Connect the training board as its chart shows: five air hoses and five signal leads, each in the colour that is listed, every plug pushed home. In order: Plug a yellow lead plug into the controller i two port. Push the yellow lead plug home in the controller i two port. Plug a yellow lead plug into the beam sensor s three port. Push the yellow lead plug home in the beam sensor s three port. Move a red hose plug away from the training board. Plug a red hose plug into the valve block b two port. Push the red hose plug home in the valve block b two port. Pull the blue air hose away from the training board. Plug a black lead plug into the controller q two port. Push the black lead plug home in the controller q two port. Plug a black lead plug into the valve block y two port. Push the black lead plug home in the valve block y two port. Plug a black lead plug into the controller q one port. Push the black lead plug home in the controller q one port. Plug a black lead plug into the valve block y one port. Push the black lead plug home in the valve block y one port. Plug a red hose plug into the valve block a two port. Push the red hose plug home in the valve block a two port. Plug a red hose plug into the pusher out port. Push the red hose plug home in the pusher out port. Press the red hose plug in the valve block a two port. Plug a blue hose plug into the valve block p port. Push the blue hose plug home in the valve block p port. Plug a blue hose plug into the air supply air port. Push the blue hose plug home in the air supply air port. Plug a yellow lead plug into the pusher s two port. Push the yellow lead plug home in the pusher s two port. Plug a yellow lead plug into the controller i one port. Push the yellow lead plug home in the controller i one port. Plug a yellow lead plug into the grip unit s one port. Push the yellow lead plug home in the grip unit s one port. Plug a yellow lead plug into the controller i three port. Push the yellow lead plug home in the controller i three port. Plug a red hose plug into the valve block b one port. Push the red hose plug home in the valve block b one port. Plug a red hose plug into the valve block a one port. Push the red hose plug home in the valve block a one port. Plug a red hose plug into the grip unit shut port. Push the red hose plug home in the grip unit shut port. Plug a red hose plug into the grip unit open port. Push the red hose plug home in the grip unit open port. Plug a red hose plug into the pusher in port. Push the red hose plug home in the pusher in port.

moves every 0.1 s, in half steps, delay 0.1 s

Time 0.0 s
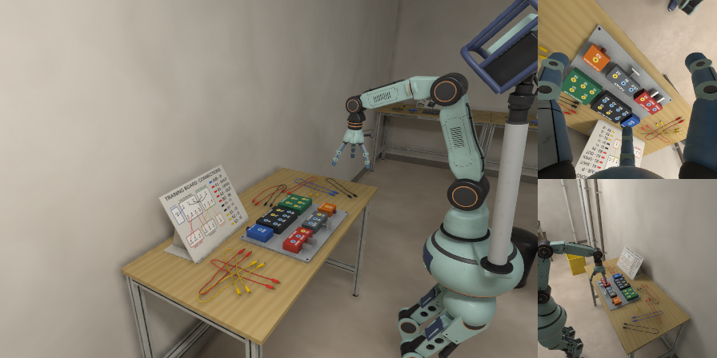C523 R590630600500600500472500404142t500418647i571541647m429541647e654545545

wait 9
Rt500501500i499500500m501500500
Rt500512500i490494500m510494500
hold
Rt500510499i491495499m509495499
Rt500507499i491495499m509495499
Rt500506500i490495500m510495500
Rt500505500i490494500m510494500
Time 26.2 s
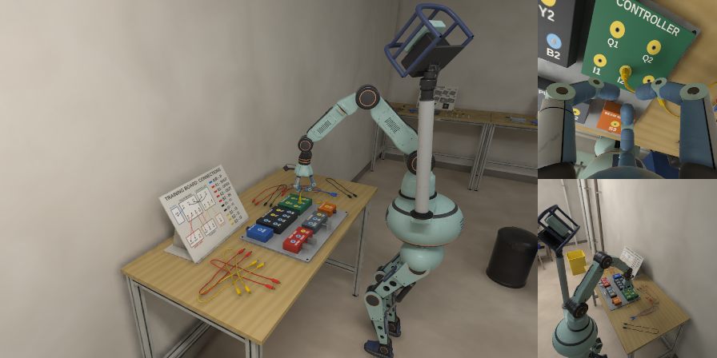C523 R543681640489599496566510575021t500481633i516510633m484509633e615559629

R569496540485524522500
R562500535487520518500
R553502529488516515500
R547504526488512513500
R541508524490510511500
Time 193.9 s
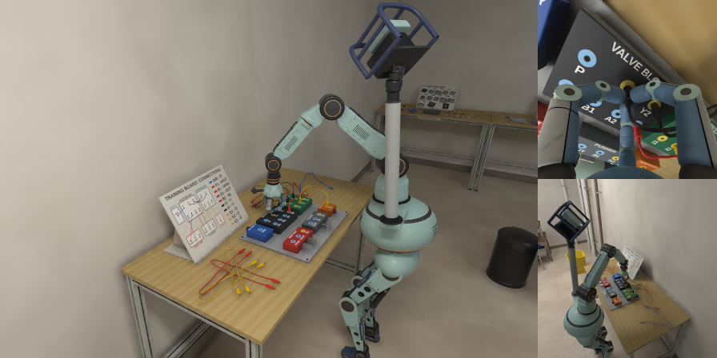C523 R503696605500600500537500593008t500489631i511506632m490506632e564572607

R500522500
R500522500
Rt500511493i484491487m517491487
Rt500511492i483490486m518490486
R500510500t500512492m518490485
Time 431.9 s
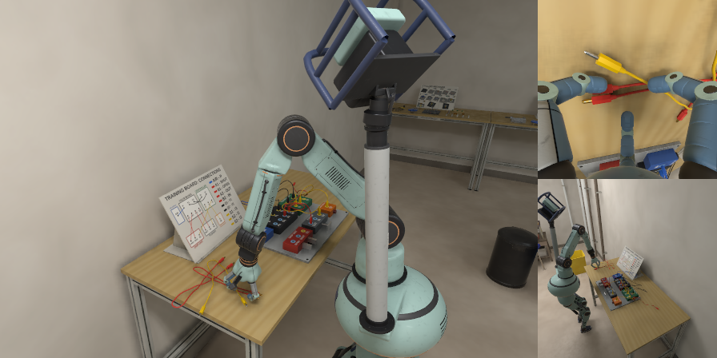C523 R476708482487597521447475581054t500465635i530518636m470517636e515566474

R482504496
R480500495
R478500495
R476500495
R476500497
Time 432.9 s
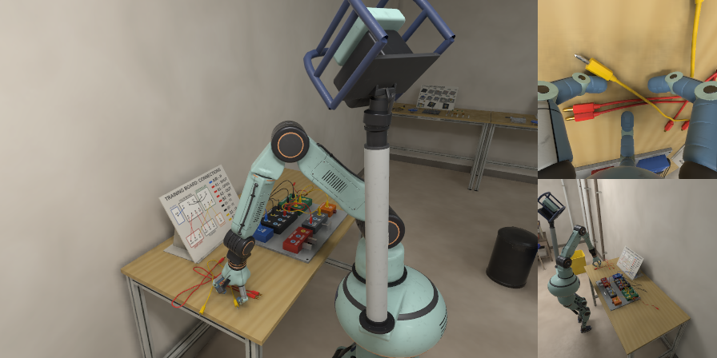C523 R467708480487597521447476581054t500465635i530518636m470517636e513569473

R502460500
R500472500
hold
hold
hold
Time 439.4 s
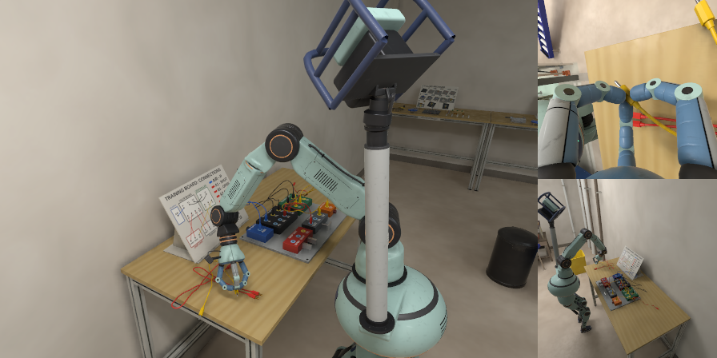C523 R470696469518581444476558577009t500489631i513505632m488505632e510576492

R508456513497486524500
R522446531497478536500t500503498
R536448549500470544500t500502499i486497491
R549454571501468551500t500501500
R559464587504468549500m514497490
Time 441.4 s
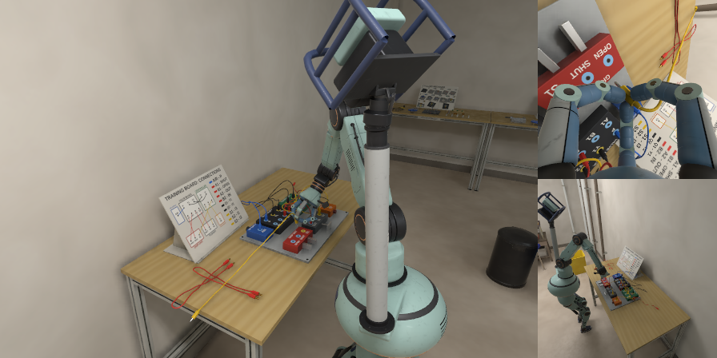C523 R529681560441572464423436499010t500488631i513506632m488507632e568566534

R520522529522486519500t500508495i487494491m513493491
R510536515522488519500
R510550513523488521500
R509536511516492514500
Rt500503499i487494491m512493491
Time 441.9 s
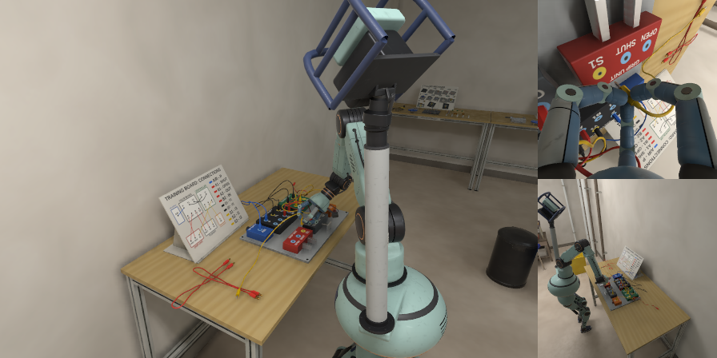C523 R535690568431566470440425474007t500492628i512505633m488506633e573575543

Ri488495492m512494492
Rt500502501m511494492
Rt500501501i489496493
Ri490496493m510495493
Rt500501501i491497494m509496494
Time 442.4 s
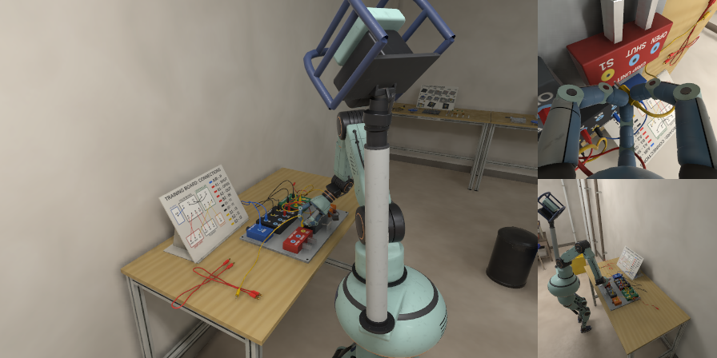C523 R535691568431566470440425473007t500492628i512505633m488505633e573575543

hold
Rt500500502i492497495m508497495
hold
Rt500499502i493498496m507498496
R504504501499500496500i494499497m506499497
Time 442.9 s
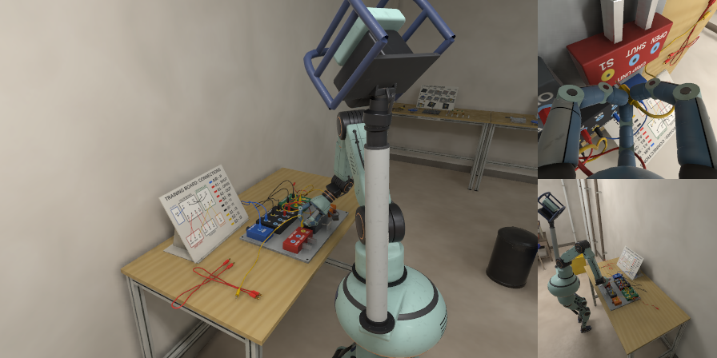C523 R535691568431566470440425473007t500492630i513505633m488505634e573575543

R508506503499500492500t500498501i495499497m505499497
R504506503499500490500t500498502i495500498
R500506500499500490500i496500498m504499498
R500508500m504500498
R500508500
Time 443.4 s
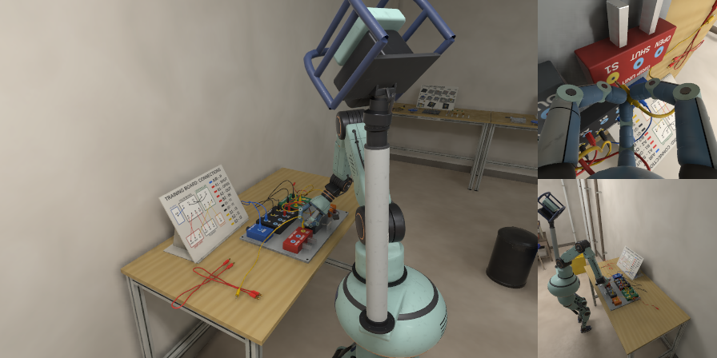C523 R536692569435570470435429473008t500490632i513505633m488505634e572574542

R502508500
R500506500t500499500m503500498
hold
hold
Rt500499501i498501499m502500499
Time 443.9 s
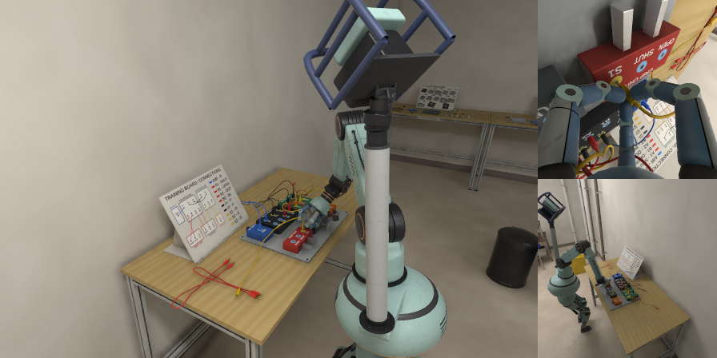C523 R536694569436570470435429473009t500489632i512505633m488505634e572575543

Ri497501499m503500499
R500500500501500496500t500501500i497500498m503500498
R502500500509500481500t500503498i494498496m507498496
R502502500514500472500t500506496i490495493m510496493
R500504500509500479500t500507495i487494491m513494491
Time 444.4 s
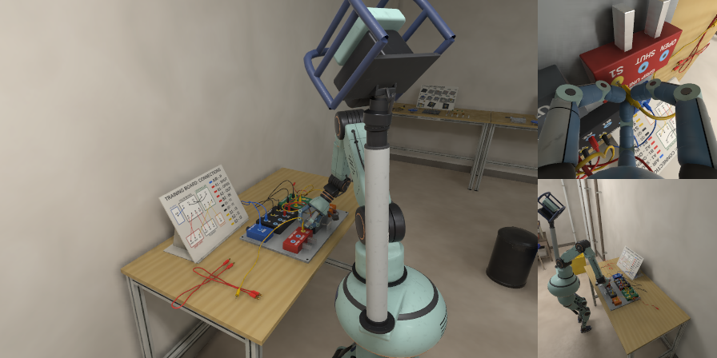C523 R536694569442577473429436471009t500490632i512506633m488506633e569571539

R500510500
R500512502t500503498i488495492m512494492
R500510500m512494492
hold
hold
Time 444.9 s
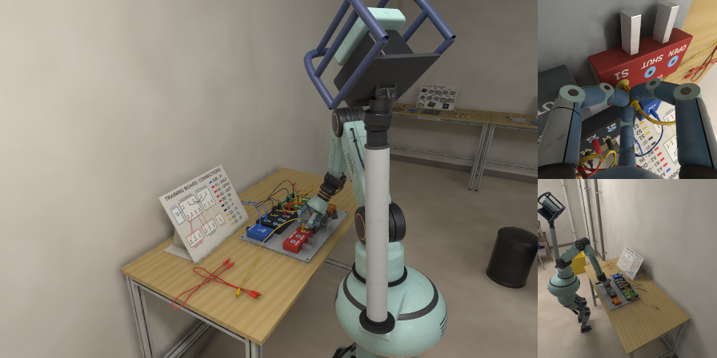C523 R536696569447581475425441469006t500493629i513505633m488506633e568571539

hold
hold
Rt500497501i493498495m507497495
Rt500491503i500502498m500501498
Rt500488504i504504499m496503499
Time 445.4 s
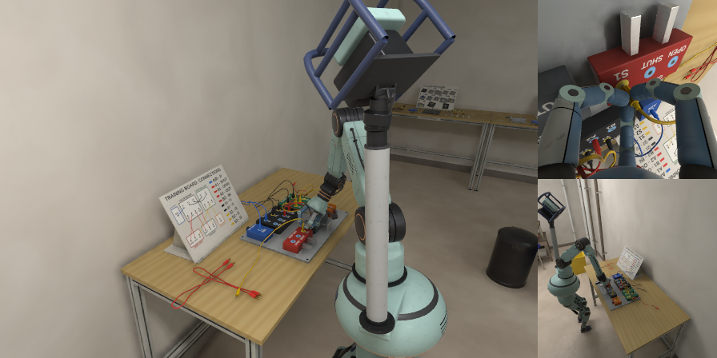C523 R536696569447581475425441469007t500492629i513505633m488506633e568571539

Ri504505500m495504500
Ri504504501
Ri502502500
Rt500499500
Ri500499500m501500500
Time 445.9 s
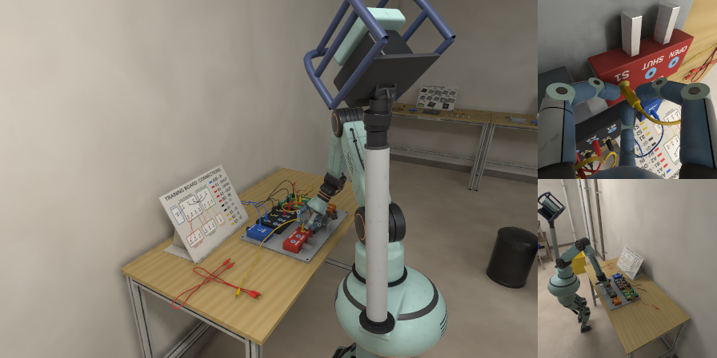C523 R536696569447581475425441469023t500481633i517510632m483510633e568572539

R500498500m501500500
R500498500502500498500
R500498500503500494500
R498498500506500487500
R496498497511498475500
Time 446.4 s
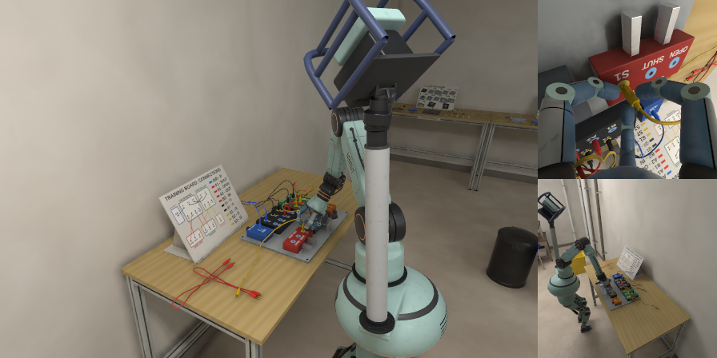C523 R536696569451584477422446468022t500481633i517509632m484510633e566570537

R494496497517498466500
R494496497517500462500
R496496497517500460500
R496498497519500460500
R494498499519500462500
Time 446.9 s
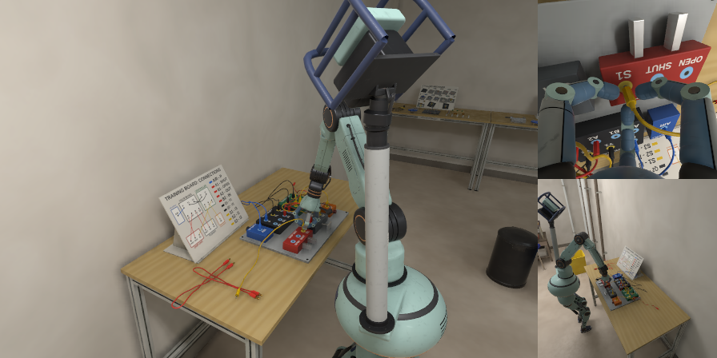C523 R536696569483598491410481462022t500481633i517509632m484510633e557562526

R494498499514500468500
R496498499511500477500
R498498502
R500500500503500496500
hold
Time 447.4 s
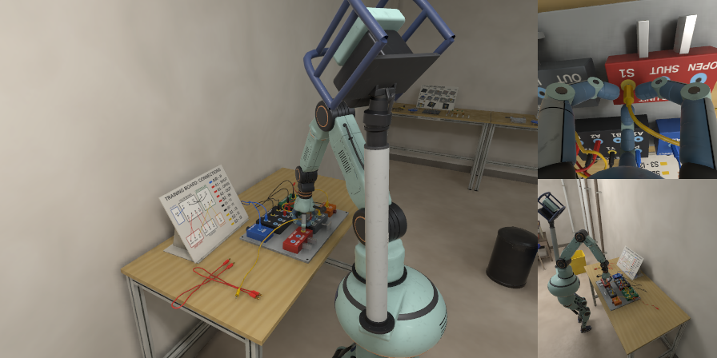C523 R536695569499600500408499461022t500481633i517509632m484510633e552561522

hold
Rt500505500i496498500m504497500
hold
Rt500505500i496498500m504497500
Rt500504500i496498500m505497500
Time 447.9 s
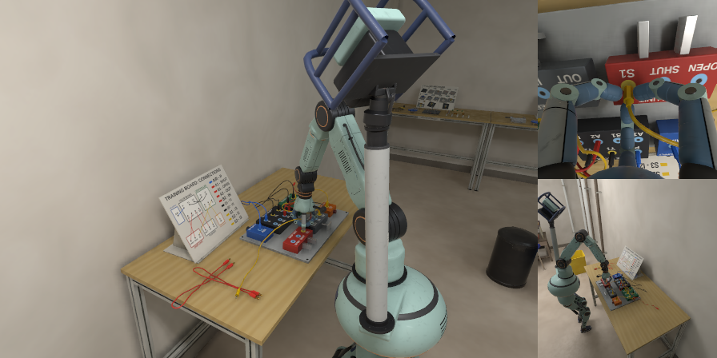C523 R536695569500600500408500461014t500486633i514507632m487507633e552561522

Rt500504500i496498500
Rt500500499i499500499m501499499
Rt500503497i493496495m507496494
R500500500t500508493i487493489m513493488
R500500500t500512491i483491486m517491485
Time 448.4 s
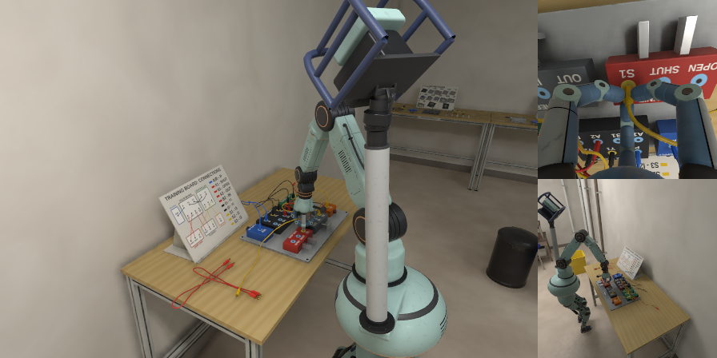C523 R536695569500600500408500461009t500488632i512506632m489505632e552561522

R500502498
R500506498
R500512498t500510493
R500518500
R500522500i483491486m517491486
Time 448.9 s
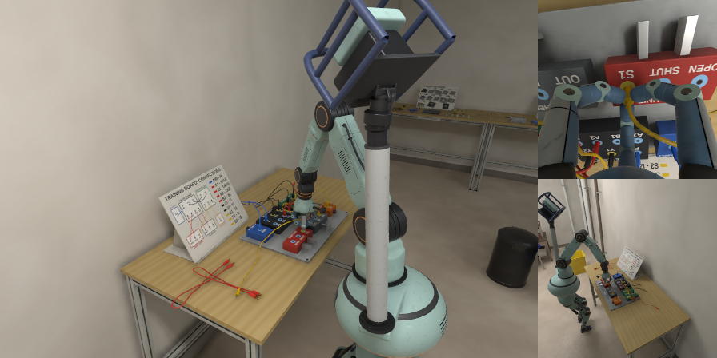C523 R535696569500600500408500461008t500489631i511506631m490505631e552562523

R500520498t500511492i482491485
R500514498t500512492i482490485m518490485
Rt500513491i481490484m519490484
R500508498m520489483
R500504498
R500500498
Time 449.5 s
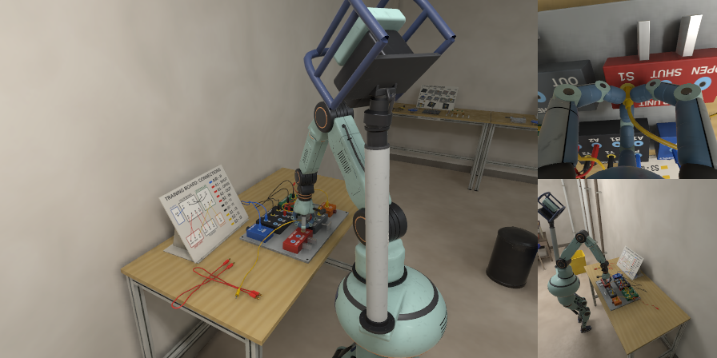C523 R535698569500600500408500461008t500489631i511506631m490505631e551562523

R500496498
Rm519490484
Rt500512491i482490485m518490484
hold
Rt500511492i483491486m517491485
Rt500508495i488494492m512494491
Rt500502499i497498498m503498498
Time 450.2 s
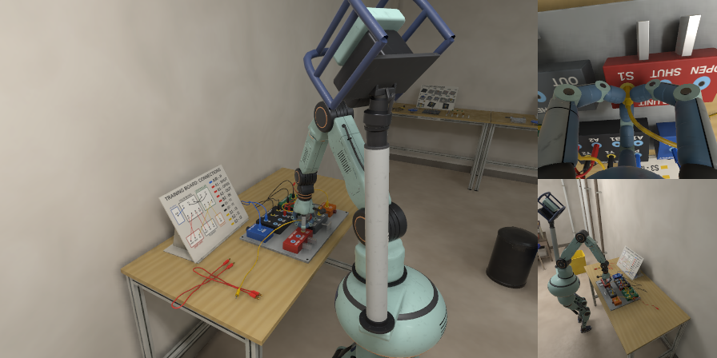C523 R535697568500600500408500461008t500489631i511506631m490505632e551562523

R500500500t500498500i501501500m499501500
Rt500496500i503502500m497502500
Rt500494500i505503500m495503500
Rt500494500i505503500m495504500
R500500500t500497501i503502501
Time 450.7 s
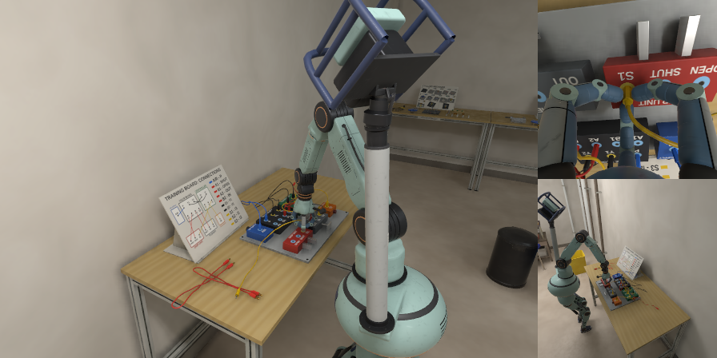C523 R535697568500600500408500461017t500483631i515508632m486507632e551562523

Rt500499501i501501501
hold
hold
R500496500
R500486500
R500472500
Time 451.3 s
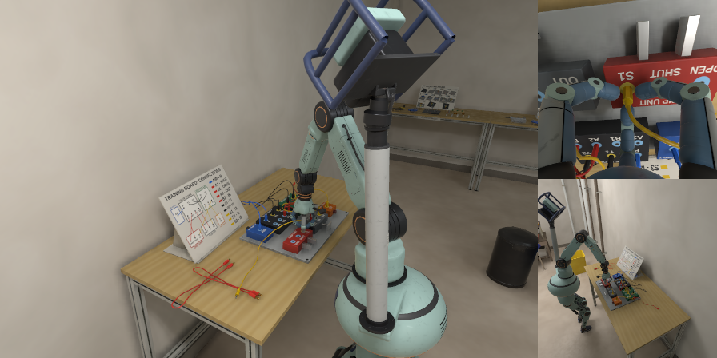C523 R535697568500600500408500461022t500481632i517509633m483510632e551562523

R500454500
R500444500
R500450500
R500454500
R500444502
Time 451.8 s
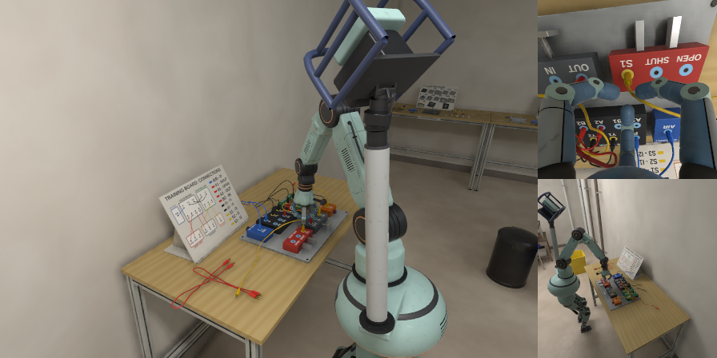C523 R535685568500600500408500461022t500481632i517509633m483510632e555556516

R500442500
R500462500
hold
hold
hold
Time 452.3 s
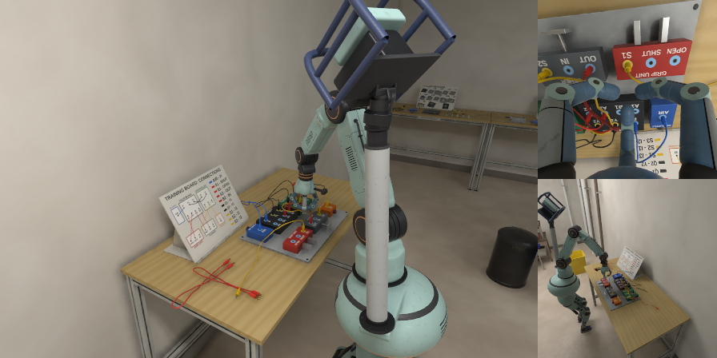C523 R535675568500600500408500461022t500481632i517509633m483510632e557552510

hold
B500499500
B500494499
B499485499
B499478498
B499475498
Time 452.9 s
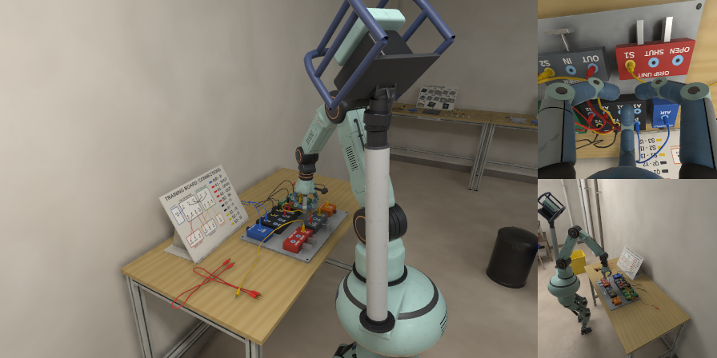C523 R538675572500600500408500461022t500481632i517509633m483510632e561552514

B499477498
B499482498
Rm500500501 B499492499
hold
hold
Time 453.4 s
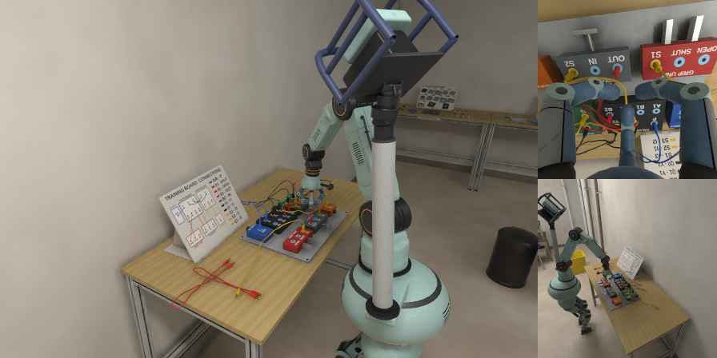C523 R544675580500600500408500462022t500481632i517509633m483510632e565552521

hold
hold
hold
hold
hold
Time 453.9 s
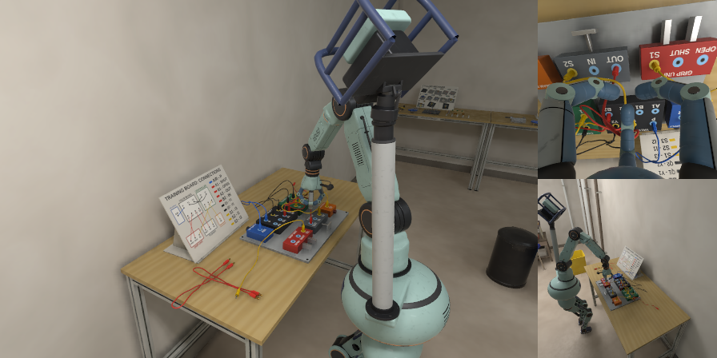C523 R544675579500600500408500462022t500481632i517509633m483510633e565552520

R482500481500510500500
R465500459500518500500
R448500438500520500500
R433500424500518500500
R425500415500516500500
